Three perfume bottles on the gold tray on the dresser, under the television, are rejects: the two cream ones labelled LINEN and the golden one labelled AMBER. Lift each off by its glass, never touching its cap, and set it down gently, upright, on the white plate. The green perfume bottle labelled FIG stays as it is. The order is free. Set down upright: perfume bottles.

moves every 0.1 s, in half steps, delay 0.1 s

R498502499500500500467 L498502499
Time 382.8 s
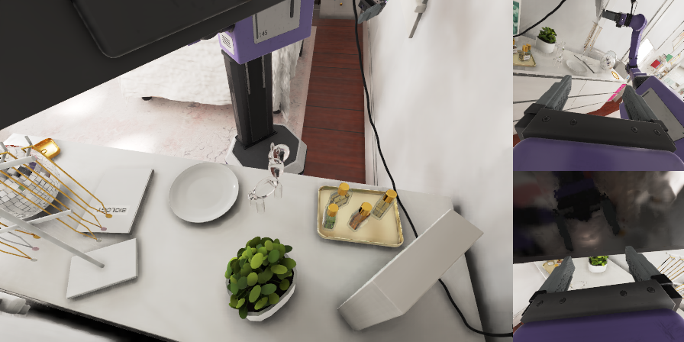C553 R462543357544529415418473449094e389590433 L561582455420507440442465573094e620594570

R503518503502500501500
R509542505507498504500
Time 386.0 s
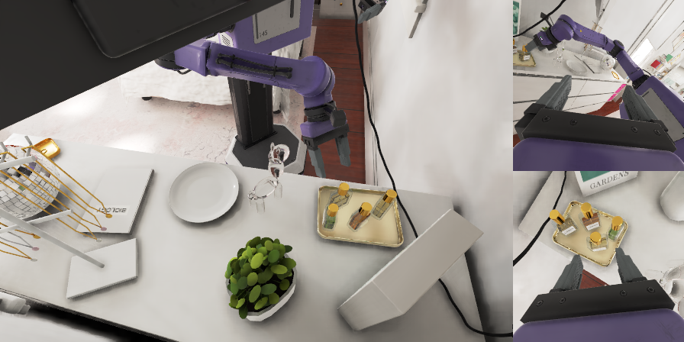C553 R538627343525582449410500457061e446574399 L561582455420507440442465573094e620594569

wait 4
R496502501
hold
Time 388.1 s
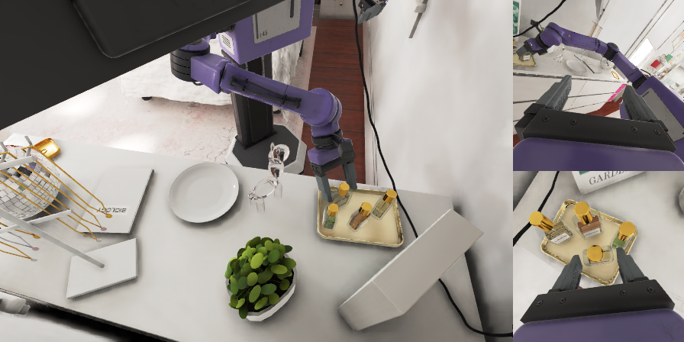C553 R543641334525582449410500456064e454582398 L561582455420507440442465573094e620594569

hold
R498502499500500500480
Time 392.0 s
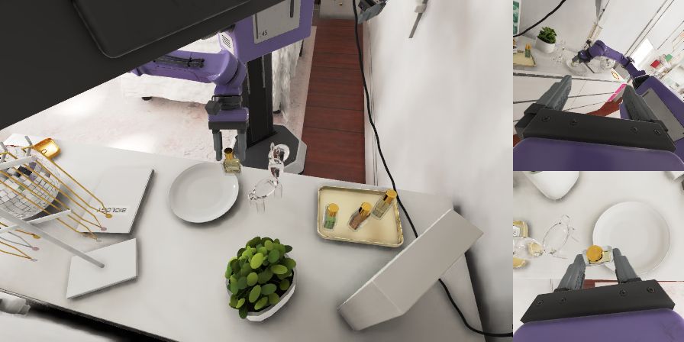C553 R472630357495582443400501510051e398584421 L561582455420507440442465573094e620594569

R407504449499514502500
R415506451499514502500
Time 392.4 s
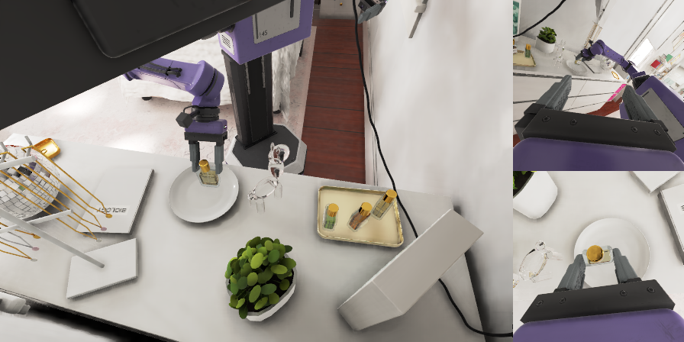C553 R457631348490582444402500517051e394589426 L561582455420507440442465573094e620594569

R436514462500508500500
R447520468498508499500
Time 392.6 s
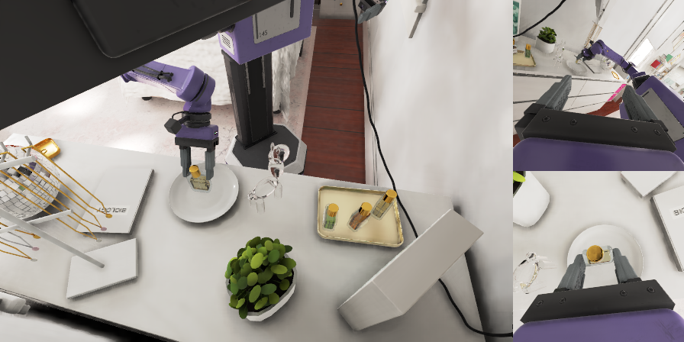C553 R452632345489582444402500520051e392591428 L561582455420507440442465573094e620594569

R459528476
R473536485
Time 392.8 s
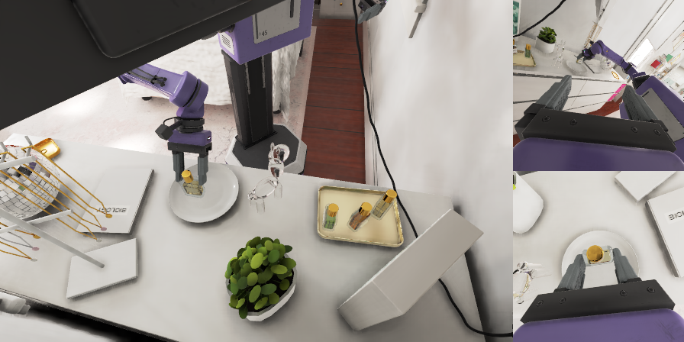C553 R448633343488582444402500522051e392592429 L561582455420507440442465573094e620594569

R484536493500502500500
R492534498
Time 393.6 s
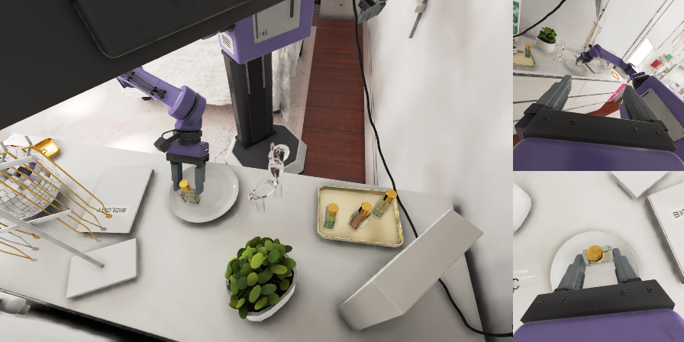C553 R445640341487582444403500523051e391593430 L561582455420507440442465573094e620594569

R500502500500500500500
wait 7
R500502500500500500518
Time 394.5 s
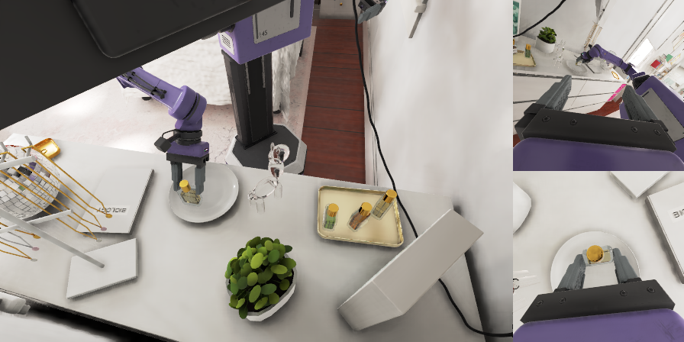C553 R445640341487582444403500523051e391593430 L561582455420507440442465573094e620594569

R500504500
R497506501
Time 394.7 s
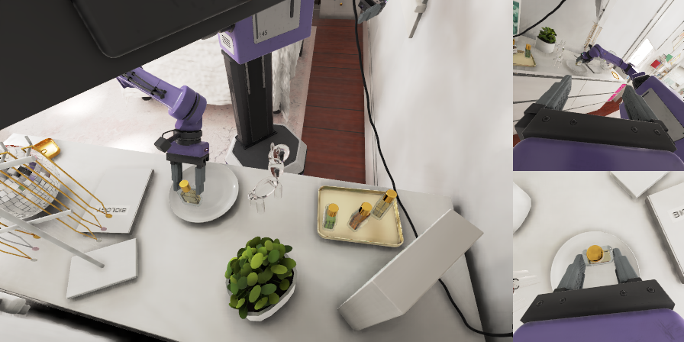C553 R445640341487582444403500523065e391593430 L561582455420507440442465573094e620594569

hold
R497506501
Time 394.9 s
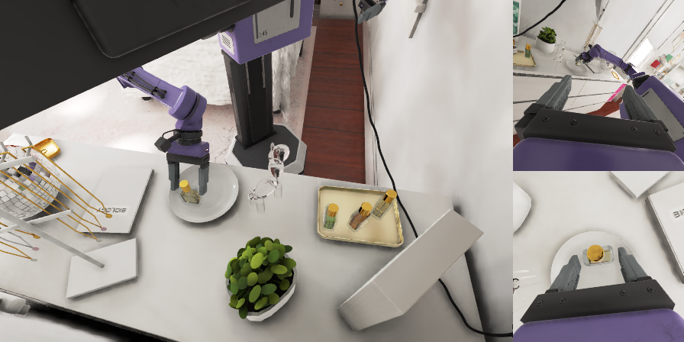C553 R445640341487582444403500523069e391593429 L561582455420507440442465573094e620594569

hold
R500502500
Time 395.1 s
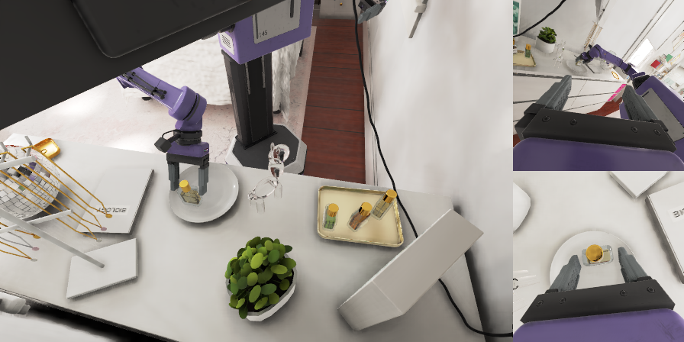C553 R445641341487582444403500523069e391593430 L561582455420507440442465573094e620594569

R502490507
R506472521
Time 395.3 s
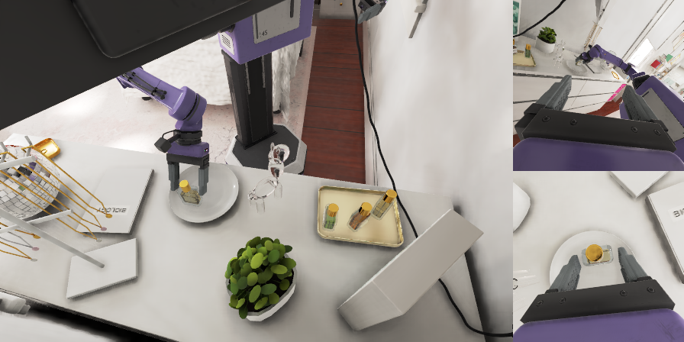C553 R445641341487582444403500523069e391593430 L561582455420507440442465573094e620594569

R514454536
R526440550501498498500
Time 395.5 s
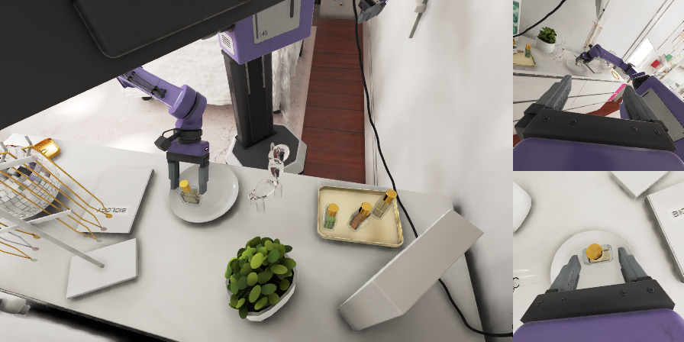C553 R445639342487582444403500523069e391593430 L561582455420507440442465573094e620594569

R548438558502494501500
R576444565502490501488
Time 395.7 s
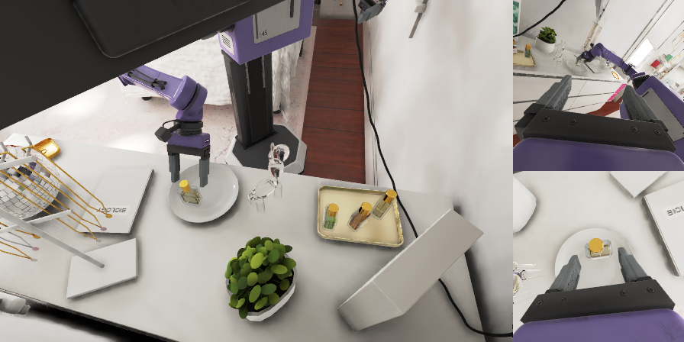C553 R447635346487582444403500523069e390594431 L561582455420507440442465573094e620594569

R601456564502484501500
R621470562502480501500
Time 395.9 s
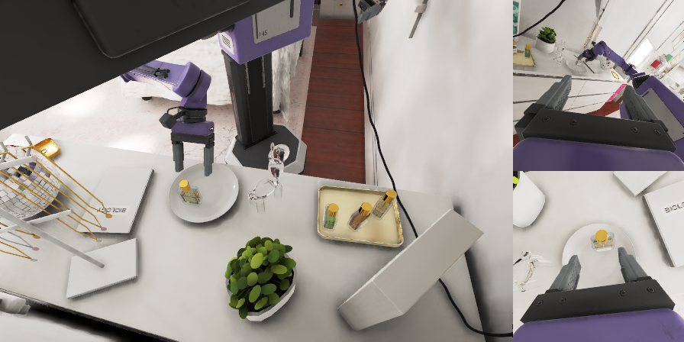C553 R451630350488582444402500521066e391593431 L560582455420507440442465573094e620594569

R631480557503478499500
R636486553503478499500
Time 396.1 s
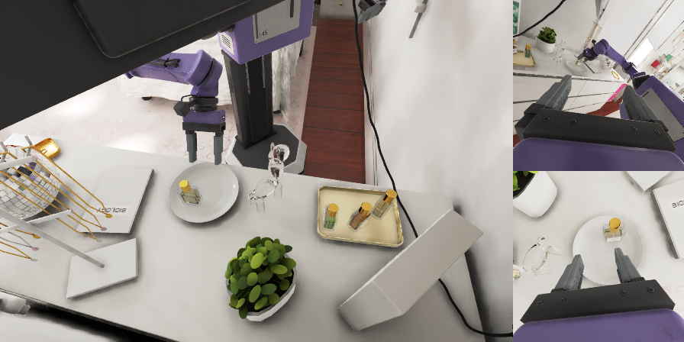C553 R460626355491582443401500516057e393590428 L561582455420507440442465573094e620594569

R639490550503476499500
R643492545502474501500
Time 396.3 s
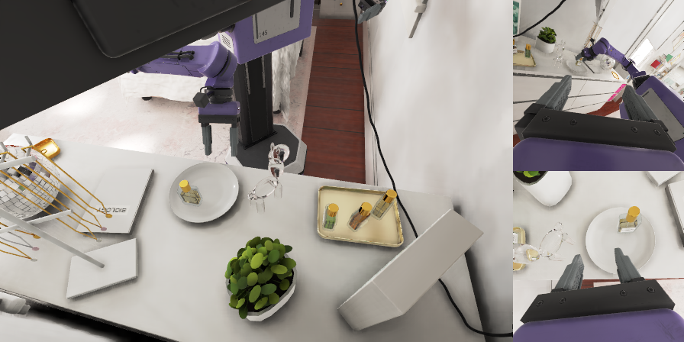C553 R471625359494582443401500510057e397585423 L561582455420507440442465573094e620594569

R645494539502474501500
R647496533503472499500
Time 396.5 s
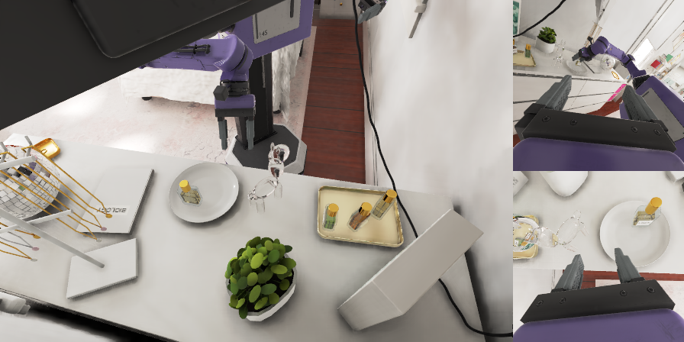C553 R482624363498582443400500504057e402579418 L561582455420507440442465573094e620594569

R647496520501470498500
R649498508501468498500e607462451
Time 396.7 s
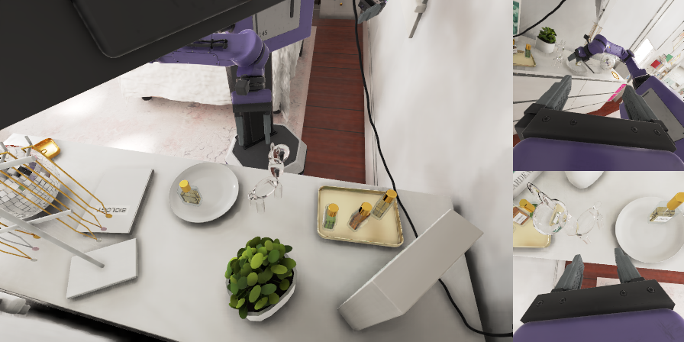C553 R493623366501583444400499497057e410574412 L561582455420507440442465573094e620594569

R649498489501466498500e607476455
R645498469501464498500
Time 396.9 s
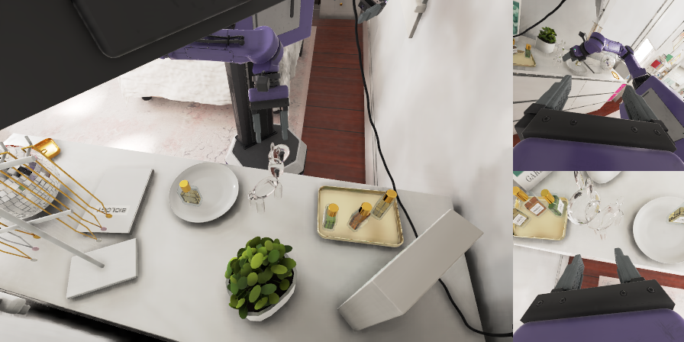C553 R505623367506583444401499489057e418570408 L561582455420507440442465573094e620594569

R638498446501462498500
R625498425499462497500
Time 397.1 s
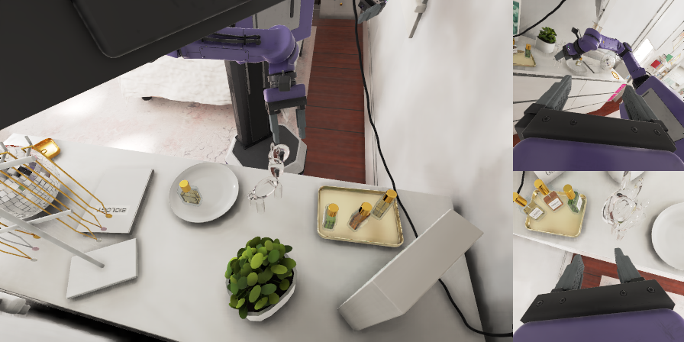C553 R516623365510583445402499480057e427569405 L561582455420507440442465573094e620594569

R611498406499462497500
R595500390499464497500
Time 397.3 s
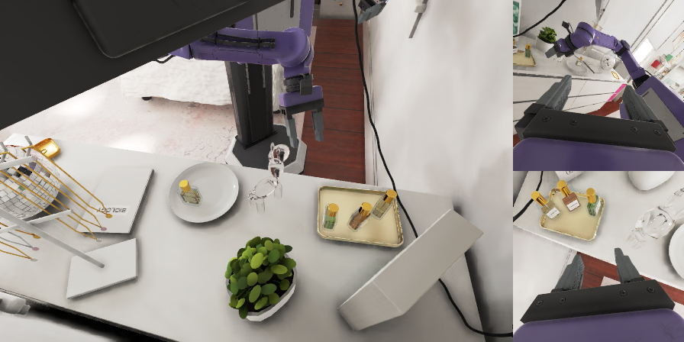C553 R526622360516583447405499470057e435569403 L561582455420507440442465573094e620594569

R581500381499466497500
R567502379497468495500
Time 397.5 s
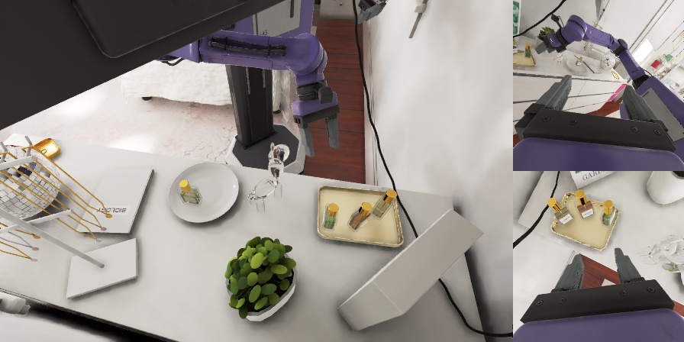C553 R534622352521583448408499461057e442570401 L561582455420507440442465573094e620594569

R554506387497472495500
R542512398497476497500
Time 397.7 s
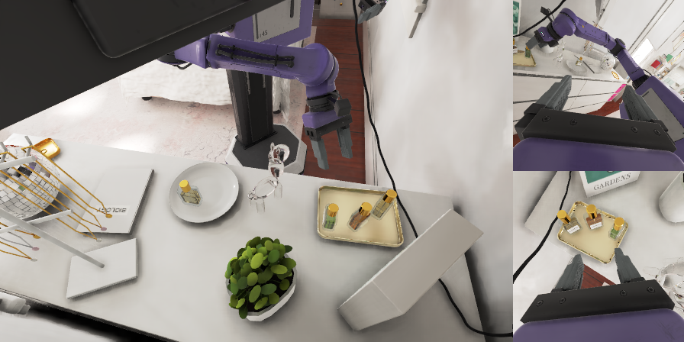C553 R540622343526583451412499453057e448572400 L561582455420507440442465573094e620594569

R530518419497482497500
R521524442
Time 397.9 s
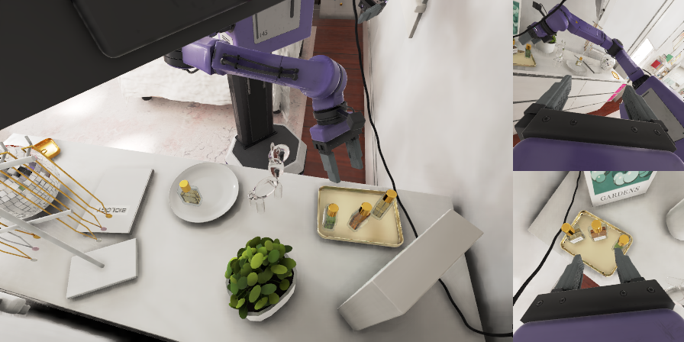C553 R544623335530583453415500447057e453575399 L561582455420507440442465573094e620594569

R514524463
R507518477
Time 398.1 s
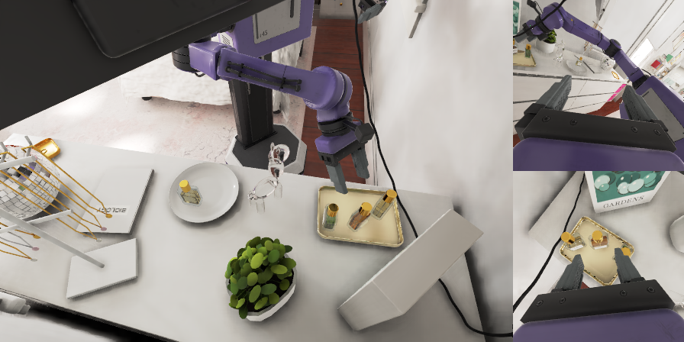C553 R546624329532583453417500444057e457577399 L561582455420507440442465573094e620594569

R504510489498498499500
hold
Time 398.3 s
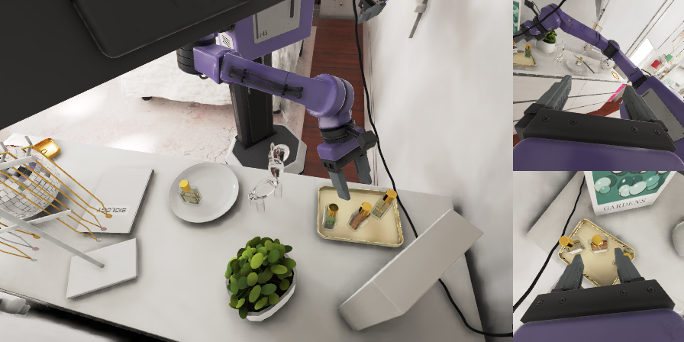C553 R547626327533582453418500443057e459578399 L561582455420507440442465573094e620594569

R499504497
hold
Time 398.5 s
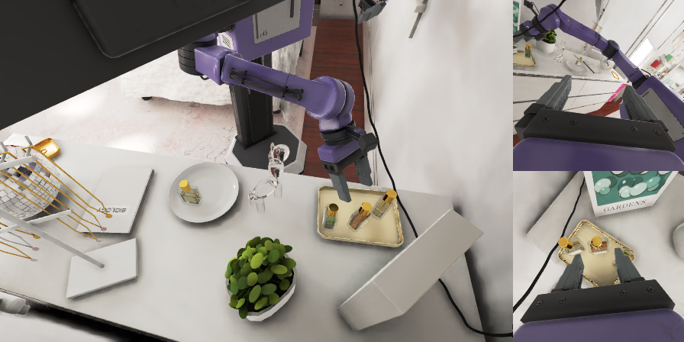C553 R548626327533582453418500443057e459579399 L561582455420507440442465573094e620594569

hold
R498502499
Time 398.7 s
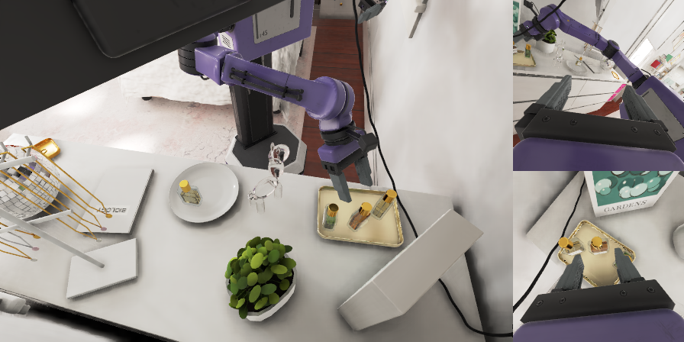C553 R548626327533582453418500442057e459579399 L561582455420507440442465573094e620594569

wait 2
R508520490
R515540480
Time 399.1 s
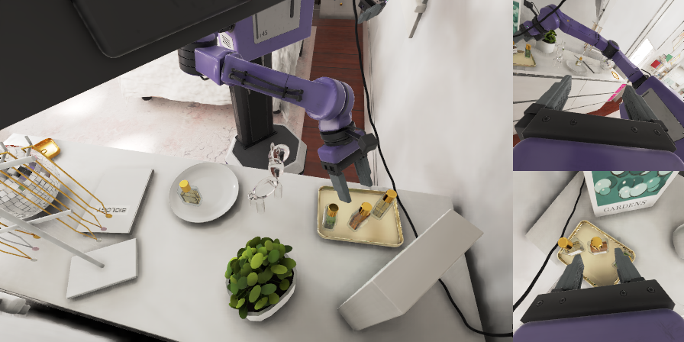C553 R548626326533582453418500442057e459579399 L561582455420507440442465573094e620594569

R520556471
R522560465
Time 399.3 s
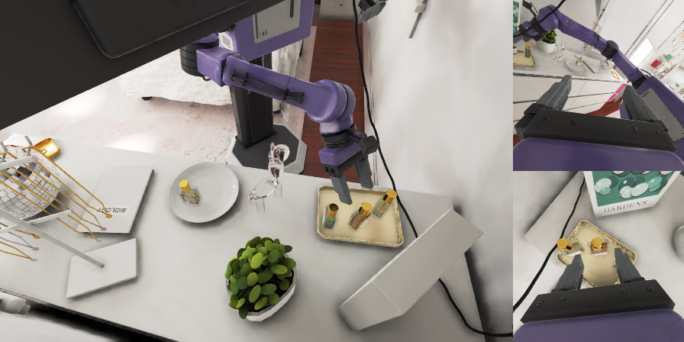C553 R549628325533582453418500442057e461580399 L561582455420507440442465573094e620594569

R521556469
R517548474
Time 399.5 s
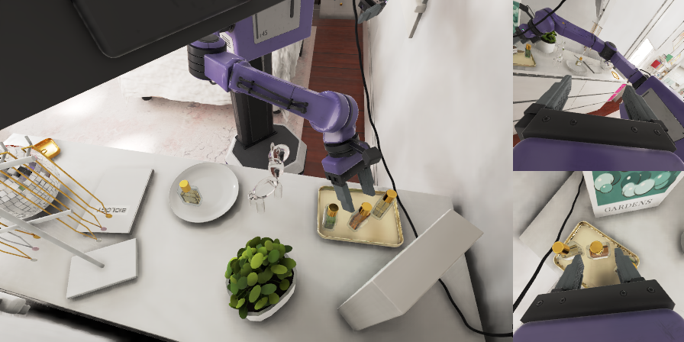C553 R550633323533582453418500442057e465583399 L561582455420507440442465573094e620594569

R513536481
R509526486
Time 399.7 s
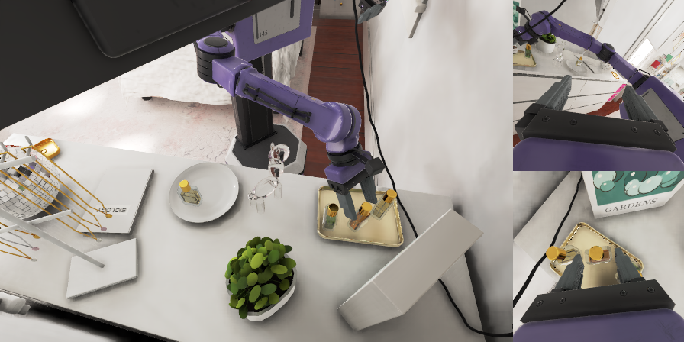C553 R552637320533582453418500442057e470586400 L561582455420507440442465573094e620594569

R505518491
R502510494
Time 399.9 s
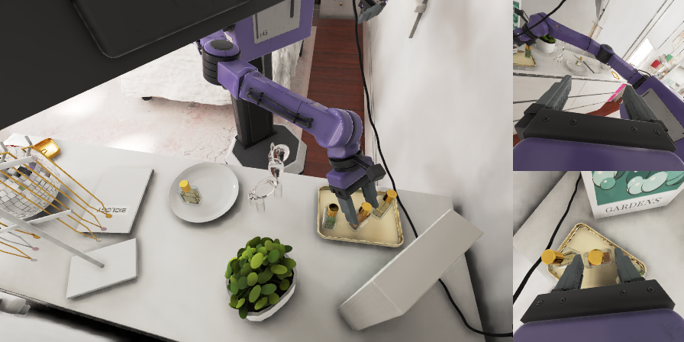C553 R553640319533582453418500442057e472588401 L561582455420507440442465573094e620594569

hold
hold
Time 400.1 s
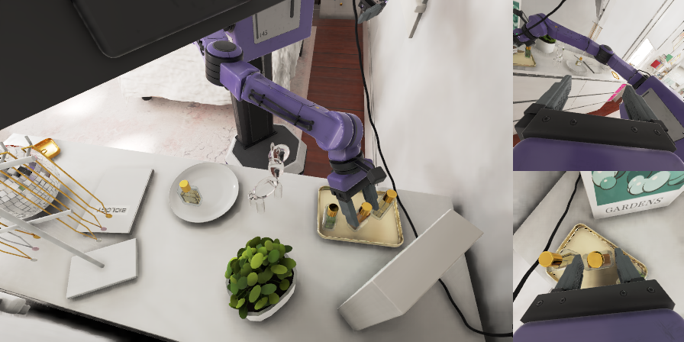C553 R553640318533582453418500442057e473589401 L561582455420507440442465573094e620594569

hold
R500502500500500500486
hold
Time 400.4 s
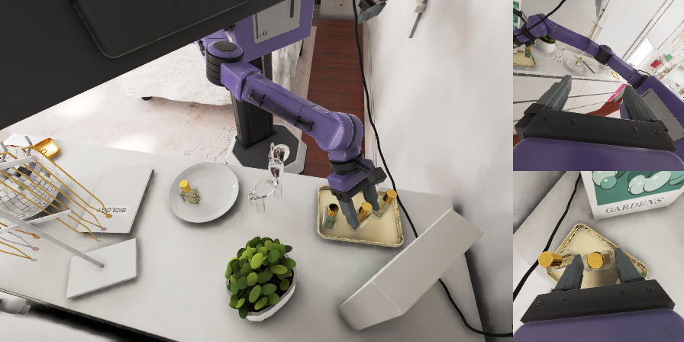C553 R553641318533582453418500442057e474589401 L561582455420507440442465573094e620594569

hold
R498502499
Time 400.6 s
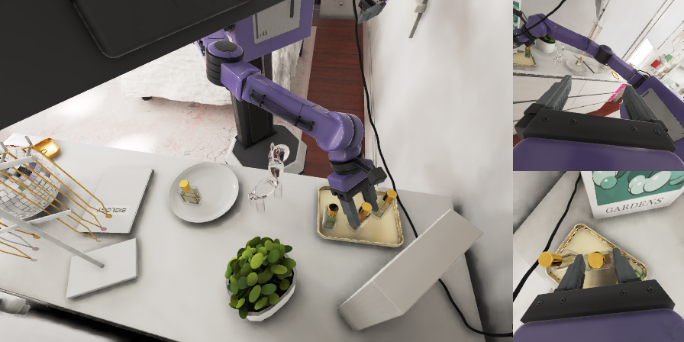C553 R554641318533582453418500442051e474589401 L561582455420507440442465573094e620594569

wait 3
R498498499
R496490501
R493480502
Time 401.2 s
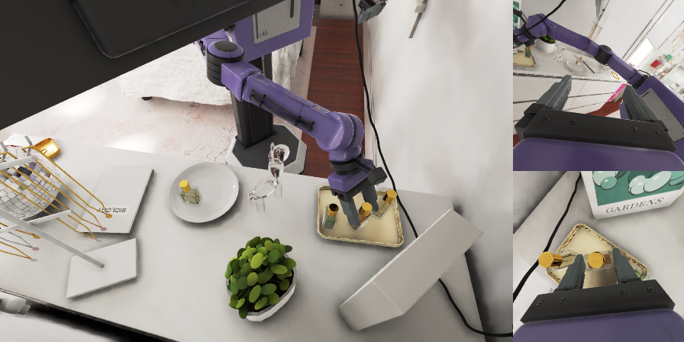C553 R554641318533582453418500442051e474589401 L561582455420507440442465573094e620594569

R490470505
R489464507
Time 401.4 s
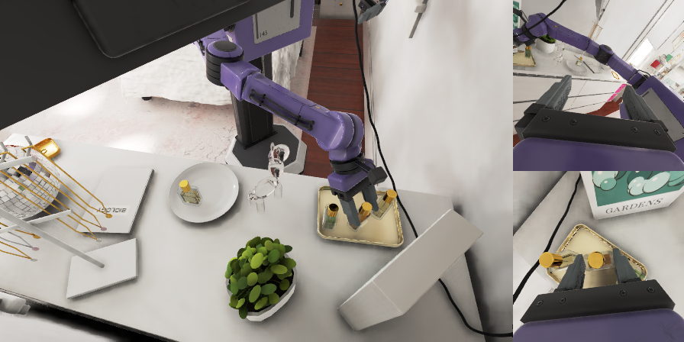C553 R553640318533582453418500442051e473588401 L561582455420507440442464573094e620594569

R489462507
R490472505
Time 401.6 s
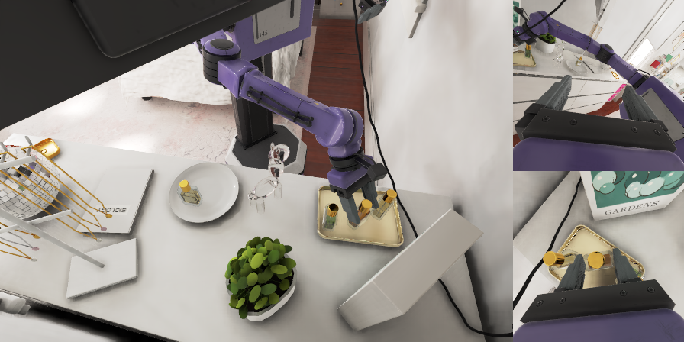C553 R553637319533582453418500442051e472586400 L561582455420507440442465573094e620594569

hold
hold
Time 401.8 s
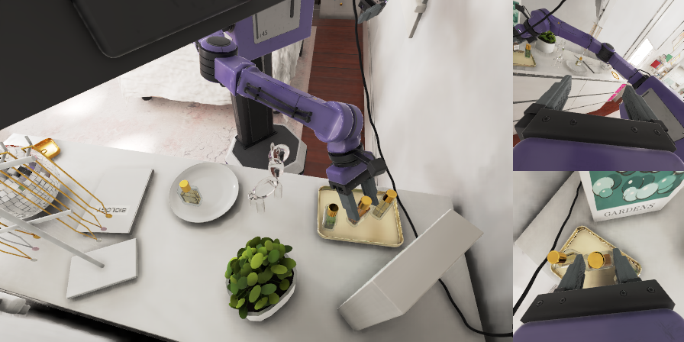C553 R552634319533582453418500442051e470585400 L561582455420507440442465573094e620594569

hold
hold
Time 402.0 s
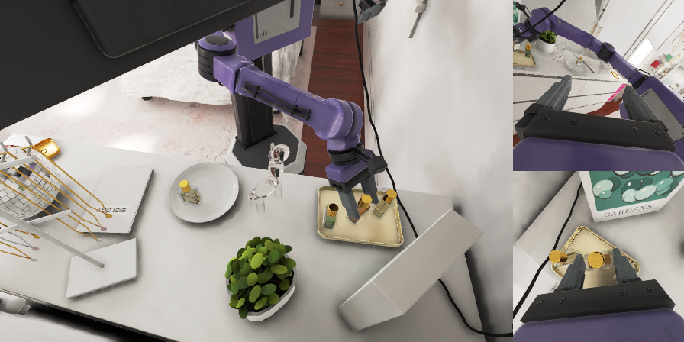C553 R552633319533582453418500442051e470584400 L561582455420507440442465573094e620594569

R491496520500506500500
R484492541500510500500
R473490569500518500500
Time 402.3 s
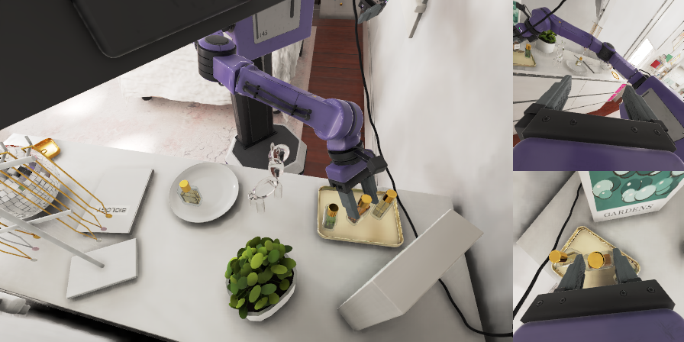C553 R551633320533582453418500443051e469584400 L561582455420507440442464573094e620594569

R465486588501522498500
R453486605501528498500
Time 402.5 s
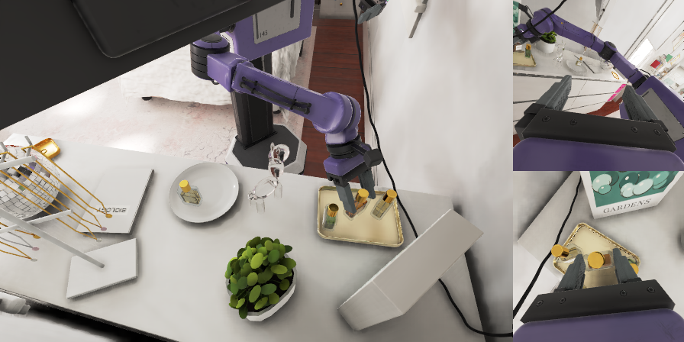C553 R550632324531582451416500446051e464582399 L561582455420507440442464573094e620594569

R443486616500532500500
R431486623502536501500e420456508
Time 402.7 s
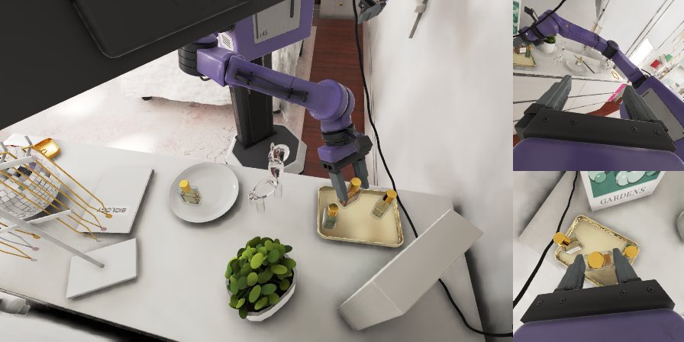C553 R547631331528582449412500452051e458578399 L561582455420507440442465573094e620594569

R420486623502538501500
R407486617502540501500
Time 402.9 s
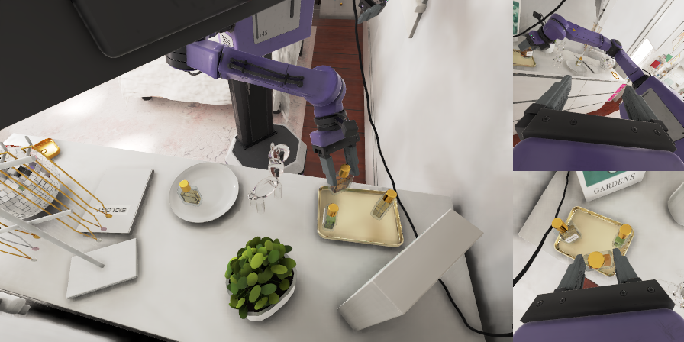C553 R542630341523581447408500460051e451574399 L561582455420507440442465573094e620594569

R395488609502542501500
R382490596502544501500
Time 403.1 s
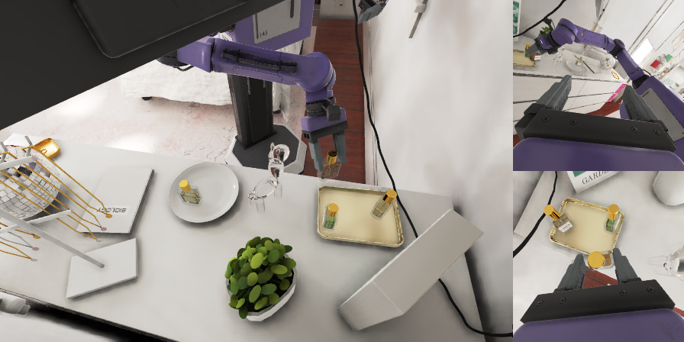C553 R536629350518582445405500470051e445572400 L561582455420507440442465573094e620594569

R370494582502546501500
R360496562501546503500
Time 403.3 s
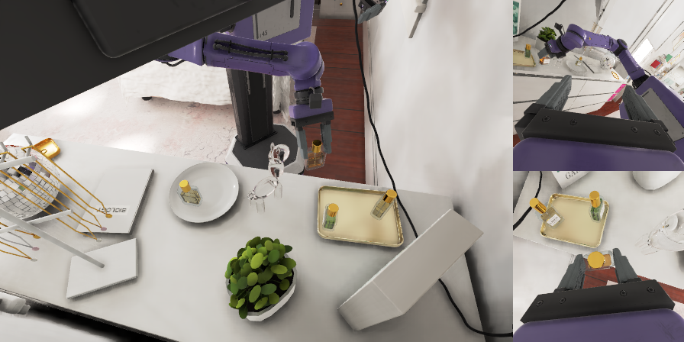C553 R527628358512582444402501481051e439569402 L561582455420507440442465573094e620594569

R352500540501546503500
R350502514501544503500
